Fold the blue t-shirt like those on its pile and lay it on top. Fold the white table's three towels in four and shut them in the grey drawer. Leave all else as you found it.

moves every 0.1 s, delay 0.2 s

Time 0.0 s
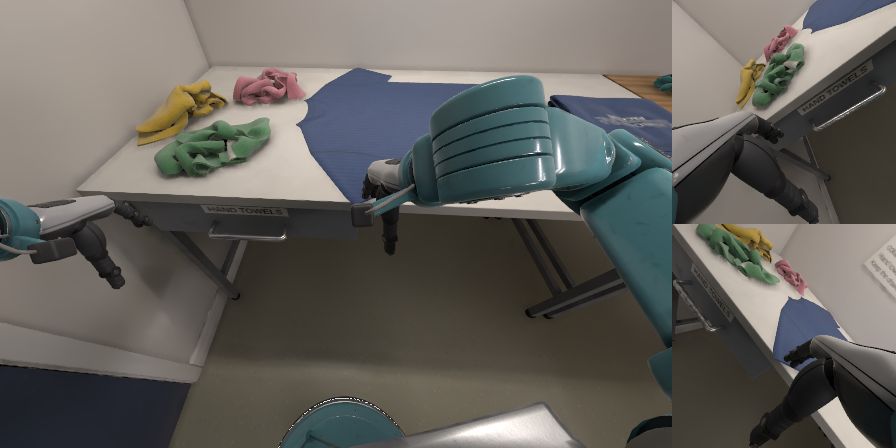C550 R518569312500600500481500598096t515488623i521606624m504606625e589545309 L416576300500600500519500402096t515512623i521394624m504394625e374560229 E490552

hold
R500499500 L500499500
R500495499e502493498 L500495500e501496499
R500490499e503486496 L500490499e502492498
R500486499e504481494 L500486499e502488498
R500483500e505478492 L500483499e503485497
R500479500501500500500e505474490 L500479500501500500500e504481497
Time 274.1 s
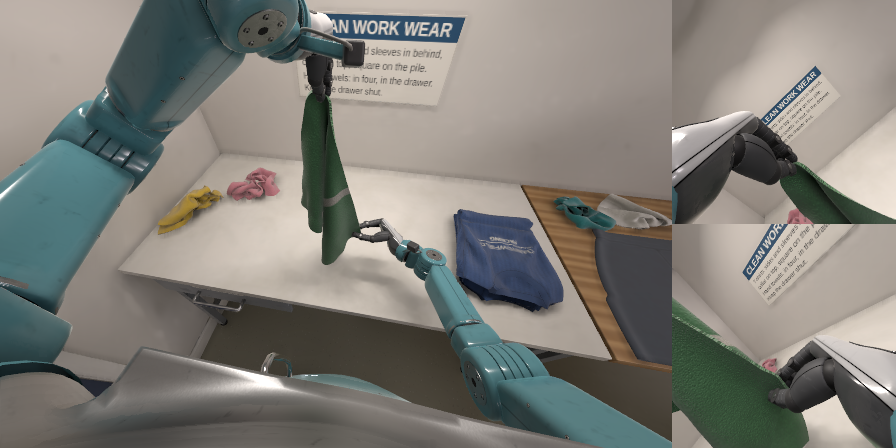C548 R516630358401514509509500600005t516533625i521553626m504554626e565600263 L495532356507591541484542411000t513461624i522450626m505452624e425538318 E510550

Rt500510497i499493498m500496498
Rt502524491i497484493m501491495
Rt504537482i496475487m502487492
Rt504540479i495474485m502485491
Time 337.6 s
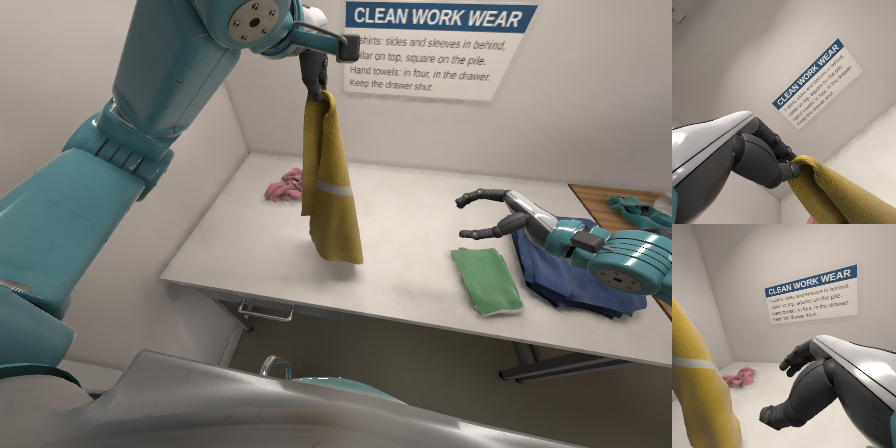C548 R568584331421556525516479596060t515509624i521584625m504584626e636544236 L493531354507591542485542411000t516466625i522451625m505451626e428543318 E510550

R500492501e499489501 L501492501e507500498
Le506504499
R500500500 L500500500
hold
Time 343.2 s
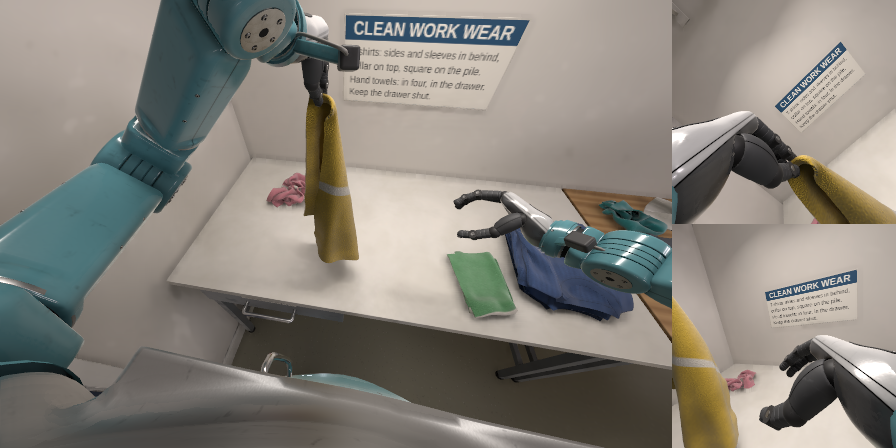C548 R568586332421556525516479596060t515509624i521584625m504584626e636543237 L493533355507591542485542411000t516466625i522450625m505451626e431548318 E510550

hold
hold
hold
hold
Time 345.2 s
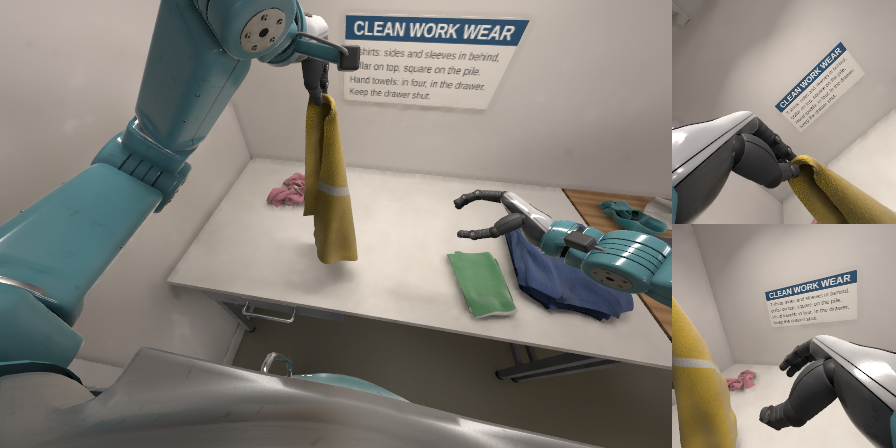C548 R568586332421556525516479596060t515509624i521584625m504584626e636543237 L493533355507591542485542411000t516466625i522450625m505451626e431548318 E510550

hold
hold
hold
hold
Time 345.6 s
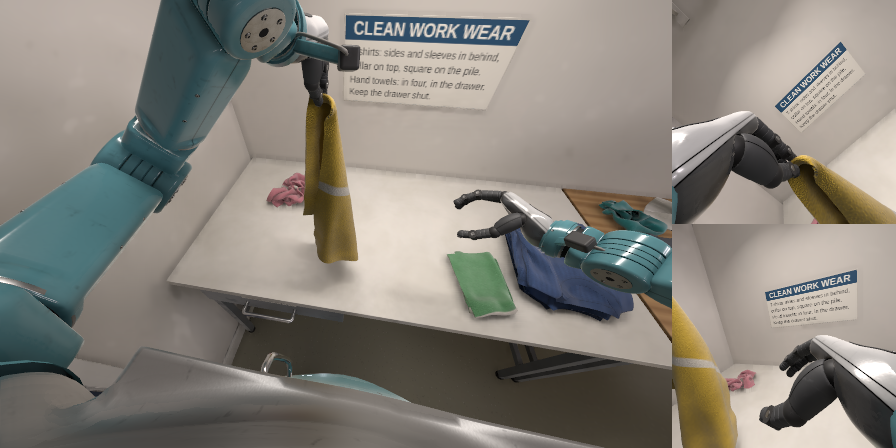C548 R568586332421556525516479596060t515509624i521584625m504584626e636543237 L493533355507591542485542411000t516466625i522450625m505451626e431548318 E510550

hold
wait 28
R501502501 L501499499500502500500
R502504501499499501500 L503499498500505500500e493497499
R502506501499498502500 L504499496500508500500e488494499
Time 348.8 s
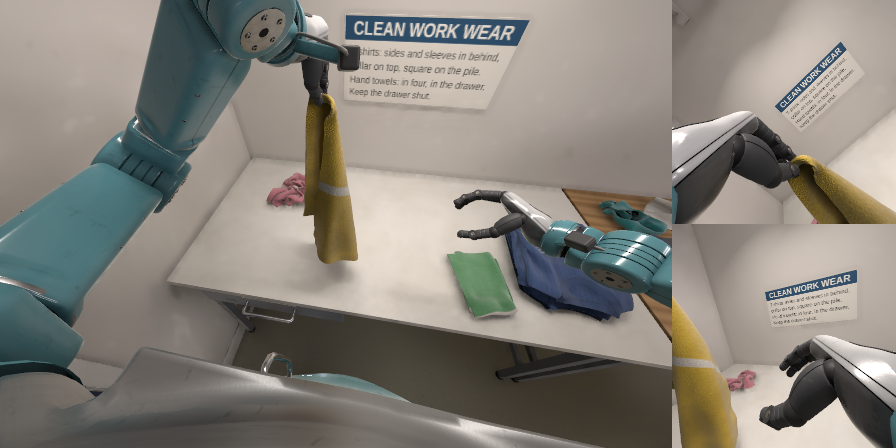C548 R568586332421556525516479596060t515509624i521584625m504584626e636543237 L493533355507591542485542411000t516466625i522450625m505451626e431548318 E510550

R503507502499498502500e498489510 L505499495500510499500e488497499
R504509502499499502500e499491510 L505499495500511499500
R505508502499499502500e498492511 L505499496500512500500
R505509502499498502500e498494510 L506499495499512500500
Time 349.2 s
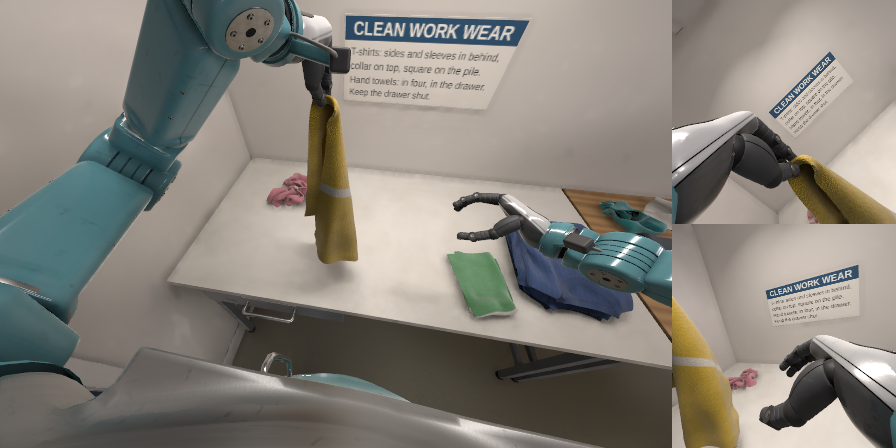C548 R568588333420555523515480597060t515509624i521584625m504584626e635541240 L494533354510591541478542412000t517466625i522450626m505451626e427546318 E510550

R504508502499498502500e498497509 L506499495499511500500
R503508502499498502500 L506499495500511500500
R503508502499498502500 L506499495500511499500
R503508502499498502500 L506498495500511499500
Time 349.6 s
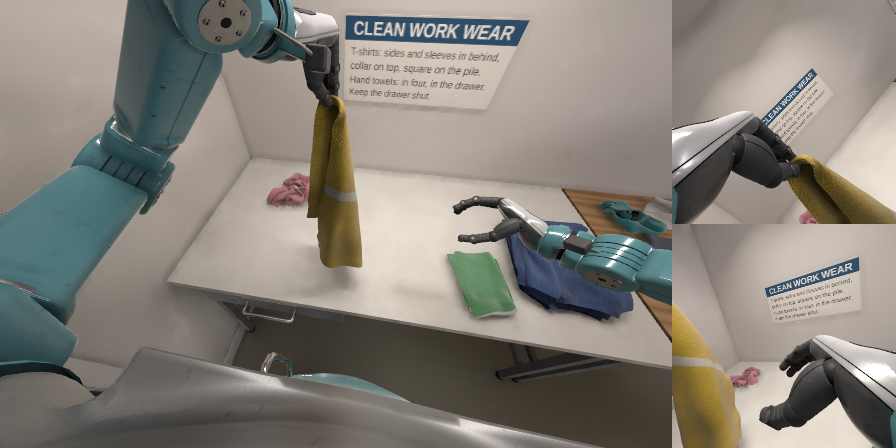C548 R571592334417552520513482598060t515509624i521584625m504584626e635538244 L498532352518591538462542418000t517466625i522450626m505451626e425548317 E510550

R503508501499498503500 L506499495500512500500
R503508502499498503500e498504506 L506499495500512500500
R503509502499498502500e498506505 L506499495500511500500
R502508502499498502500e498505505 L506499494500511500500
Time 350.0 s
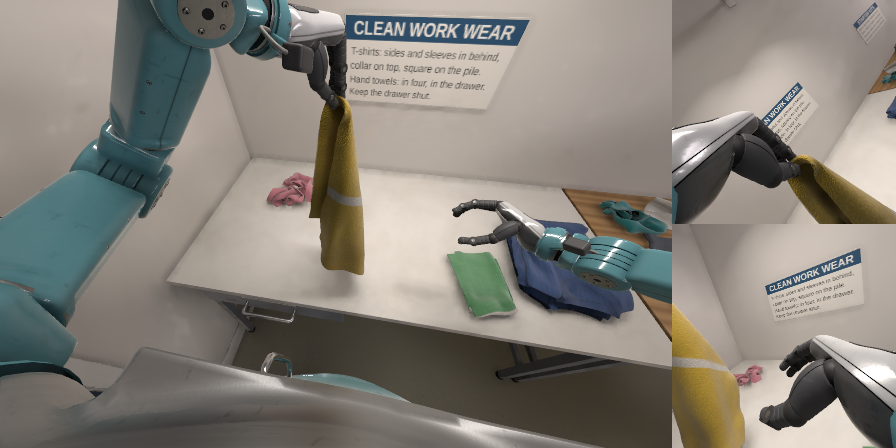C548 R572595334415549517511484598060t515509624i521584625m504584626e634537248 L501532350524591535448542425000t517466625i522450626m505451626e424549316 E510550

R502508502499498502500e498504505 L506499494500511500500
R502508502499499502500e498506505 L506499495500511499500
R502508503499499502500e497507507 L507499495500511499500
R501508503499498503500 L507499494500512500500
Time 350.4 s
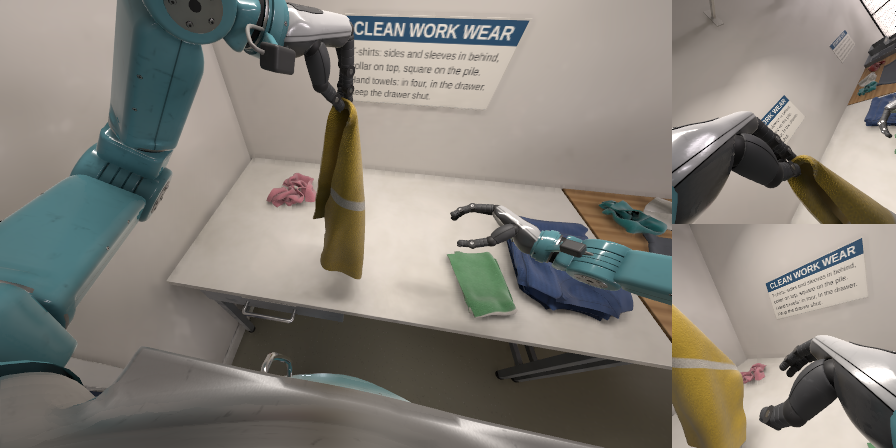C548 R573598335413547514508486599060t515509624i521584625m504584626e633540250 L503532347529591530437542435000t518466625i522450626m505452626e423551316 E510550

R500508502499498503500 L507499494500512500500
R501508502499498502500 L507499495500511500500
R501508502498498502500 L507499495500511500500
R501508503498498502500 L506499494500511500500
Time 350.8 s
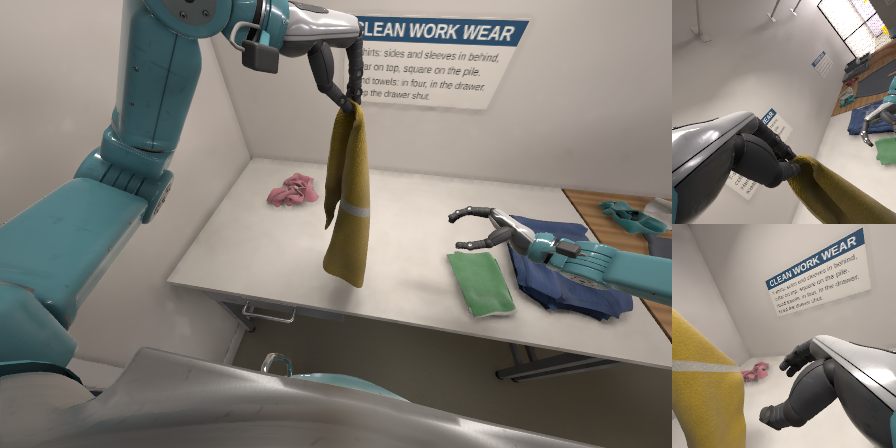C548 R573602336411544511506488599060t515509624i521584625m504584626e631542253 L506531345534591525427542447000t518466625i522450626m505452626e424552316 E510550

R500508503499498502500 L506499494500511499500
R500507502499498502500e497508504 L507499494500511499500
R500507502498498502500 L507499494499511500500
R501508502498499502500 L507499494500512500500
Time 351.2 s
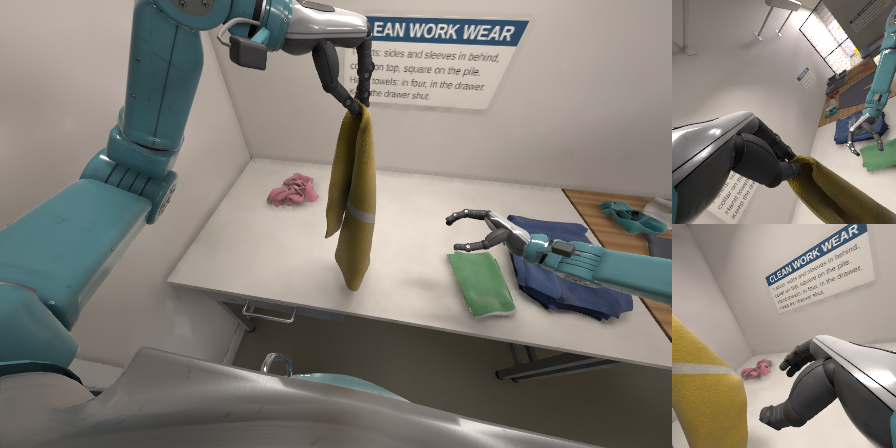C548 R573605337409541507503490599060t515509624i521584625m504584626e629544257 L509531342538590519419543459000t518466625i522450626m505452626e425552316 E510550

R501508502499499502500 L507499494500512500500
R500507503499498503500 L507499494500511500500
R500507503498498502500 L507498494500511500500
R499508502498498502500 L507499494500511500500
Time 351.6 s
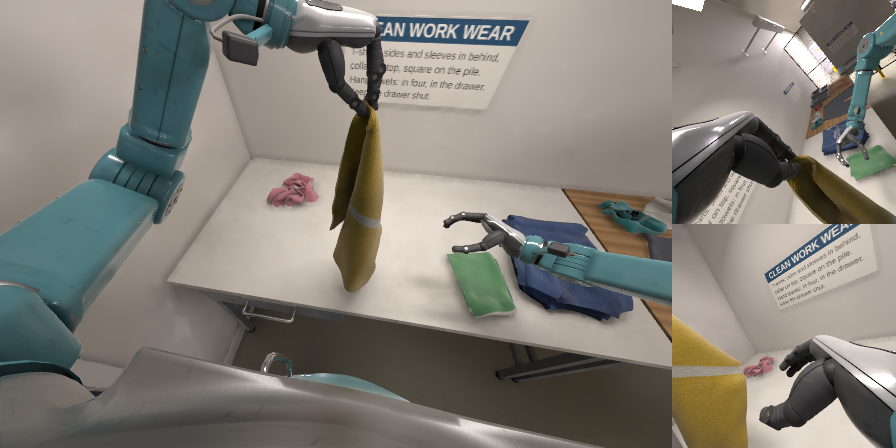C548 R573608338408538504501492600060t515509624i521584625m504584626e628547259 L513531339541591512413543473000t519466625i522450626m505453625e428553317 E510550

R500508503499498502500 L508499494500511500500
R500508503499498502500 L508499493500511500500
R500507502498498502500 L507499494500511500500
R499507502499498502500 L507499494500511500500
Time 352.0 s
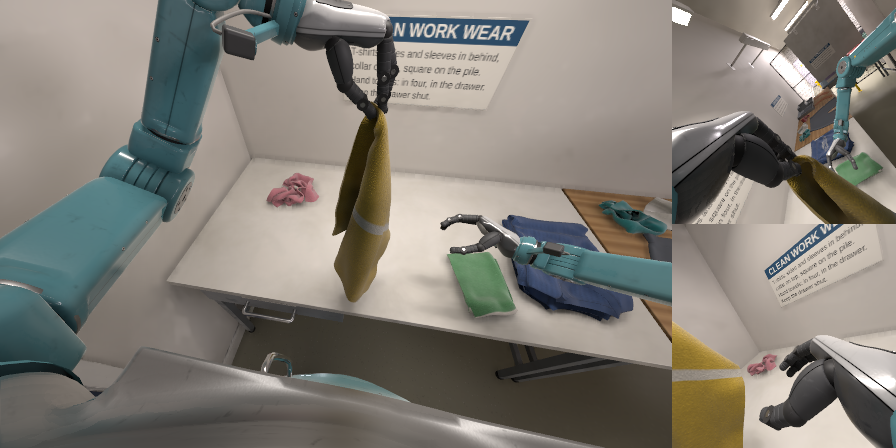C548 R573611339406535500498495600060t515509624i521584625m504584626e625550263 L516530336542591505410542488000t519465625i522450626m505453625e432552317 E510550

R499507503499498502500 L508499493500511500500
R498507503498498503500 L508499493500512500500
R499507503 L508499494500512500500
R498508502499499502500 L508499493500511500500
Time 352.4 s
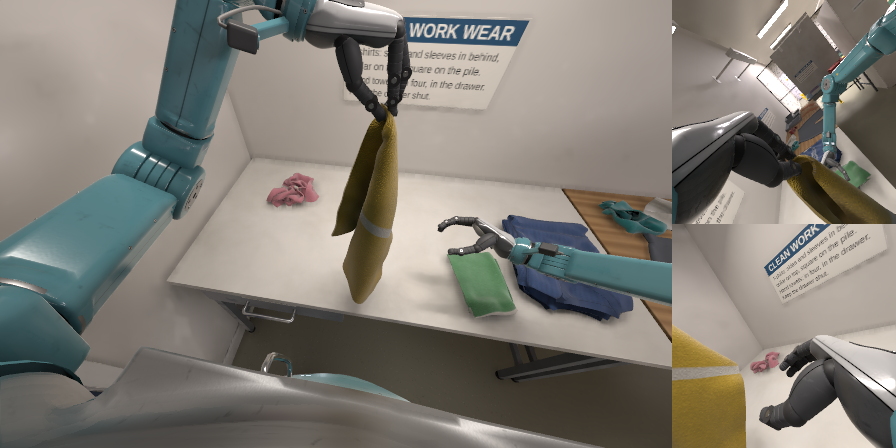C548 R573614340405532497495496600060t515509624i521584625m504584626e622553267 L519530333542591499409542503000t520465625i522450626m505453625e436551318 E510550

R498507502499498502500 L508499493500511500500
R498507503498498503500 L508499493500511500500e508494501
R499507503498498502500e492513504 L507499493500511500500e504490502
R499506502499499502500 L506499495500509500500e503489502
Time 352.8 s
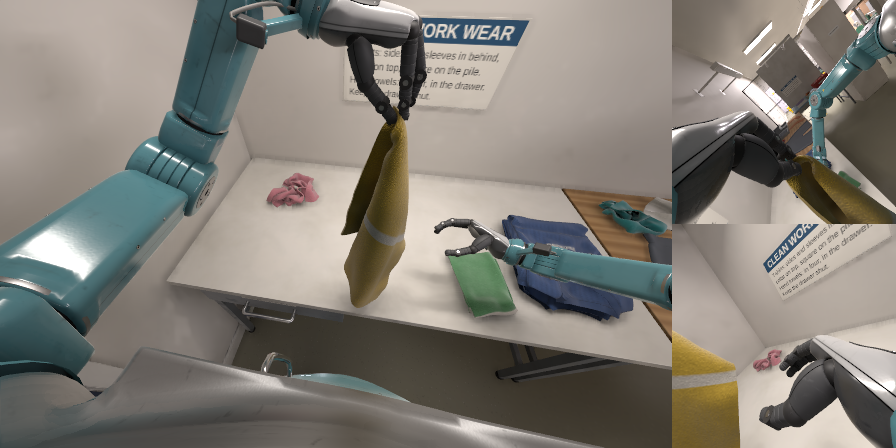C548 R572617341405529493493498600060t515509624i521584625m504584626e619556270 L522529330542591492411542518000t520465625i522450626m505454625e441550319 E510550

R499505501499499501500 L505499496500506500500e502493501
L503500497500503500500e501498500
Le500499500
hold
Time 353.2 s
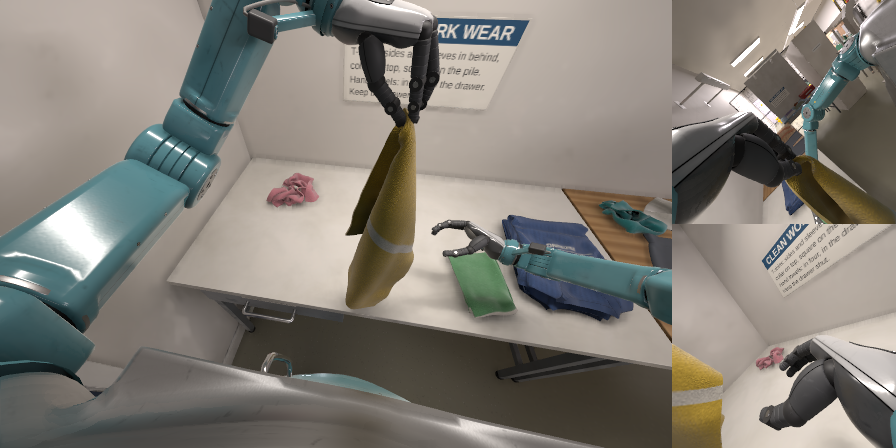C548 R572619341404526491491500600060t515509624i521584625m504584626e616561271 L525529328540591487414542529000t520465625i522450626m505454625e443546319 E510550

hold
hold
hold
hold
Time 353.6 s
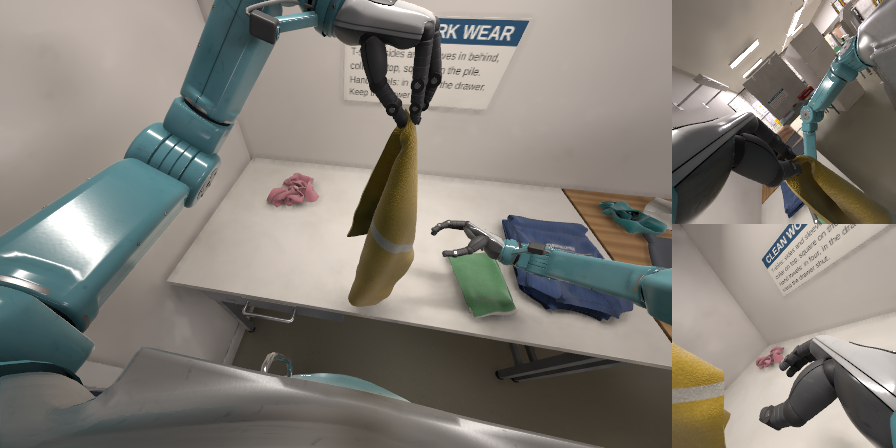C548 R572620341404526490490501600060t515509624i521584625m504584626e615561271 L525529327540591486415542530000t520465625i522450626m505454625e443546320 E510550

hold
hold
hold
hold
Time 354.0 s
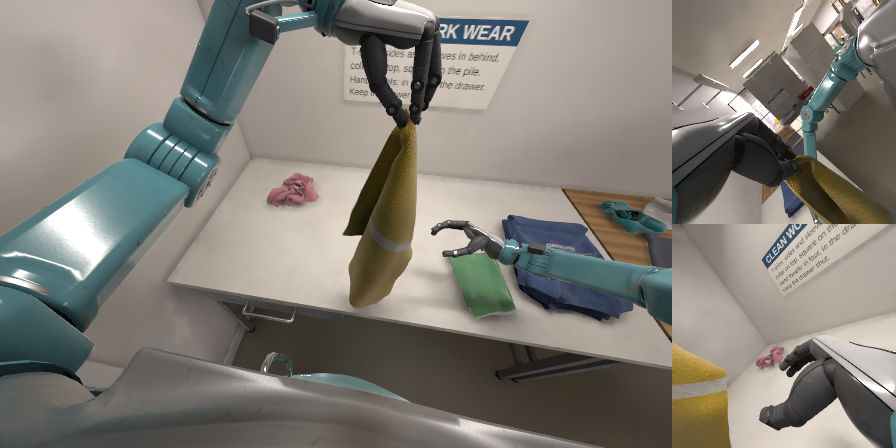C548 R572620341404526490490501600060t515509624i521584625m504584626e615561271 L525529327540591486415542530000t520465625i522450626m505454625e443546319 E510550

hold
hold
hold
hold
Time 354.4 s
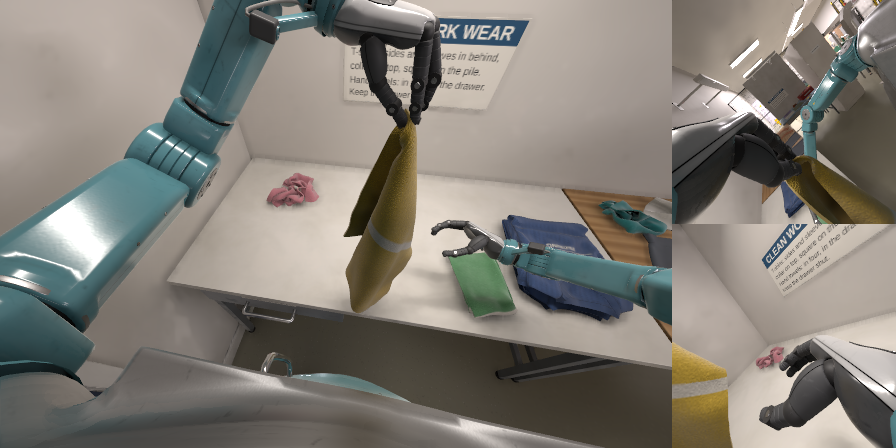C548 R572620341404526491490501600060t515509624i521584625m504584626e615561271 L525529327540591486415542530000t520465625i522450626m505454625e443546319 E510550

hold
hold
hold
hold
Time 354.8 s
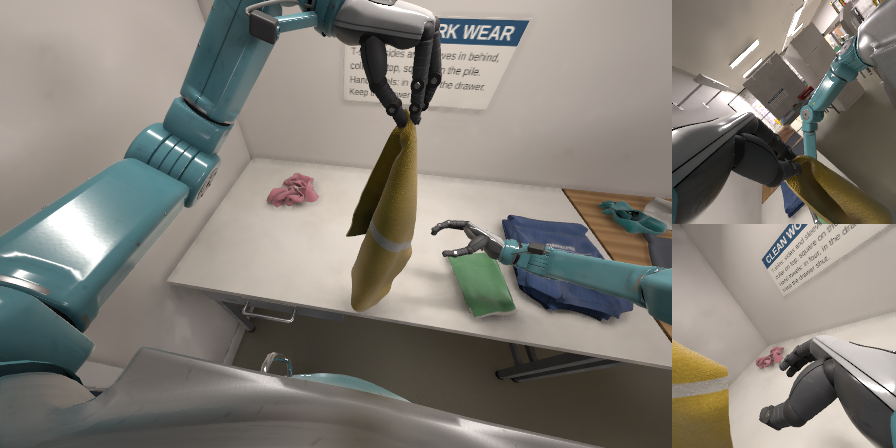C548 R572620341404526491490501600060t515509624i521584625m504584626e615561271 L525529327540591486415542530000t520465625i522450626m505454625e443546319 E510550

hold
hold
hold
hold
